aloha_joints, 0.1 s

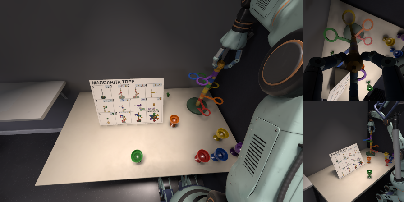R joints 20 20 59 4 90 171, 506 -166 361, 0 0 -100, -98 18 0, 36, tips 0 -26 147, 23 13 147, -22 14 147. Torso joints 162. Base. Camera 56 205 665, 62 -4 -79, -6 -100 0
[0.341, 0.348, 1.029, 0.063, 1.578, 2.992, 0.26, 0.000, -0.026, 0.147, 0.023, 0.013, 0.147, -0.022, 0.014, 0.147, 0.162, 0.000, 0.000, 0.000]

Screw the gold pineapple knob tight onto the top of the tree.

[0.341, 0.348, 1.029, 0.063, 1.578, 2.989, 0.30, 0.000, -0.038, 0.147, 0.032, 0.018, 0.147, -0.032, 0.020, 0.147, 0.162, 0.000, 0.000, 0.000]
